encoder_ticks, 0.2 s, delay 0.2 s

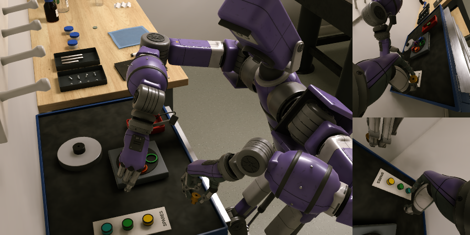R joints 127 15 -91 92 75 -56 10, 549 109 103, 31 -10 -94, 37 93 2, 27, tips 15 18 124, 15 76 125, 7 44 74, -10 40 66. L joints 151 90 -110 139 91 -54 -10, 403 223 108, 31 6 -95, -53 84 -12, 17, tips 16 -30 124, 23 -65 126, 6 -60 125, -10 -43 56. Torso joints 422. Base. Camera 665 862 888, -25 -75 -61, -95 32 -1
3494,2222,1011,3099,2900,1406,2162,27,15,18,124,15,76,125,7,44,74,-10,40,66,3768,3071,800,3630,3084,1433,1937,17,16,-30,124,23,-65,126,6,-60,125,-10,-43,56,422,0,0,2048

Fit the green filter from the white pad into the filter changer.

3433,2098,1033,2897,2982,1462,1921,27,15,18,124,15,76,125,7,44,74,-10,40,66,3771,3071,802,3631,3087,1432,1938,2,17,-43,120,22,-53,122,6,-59,125,-10,-43,56,421,0,0,2048
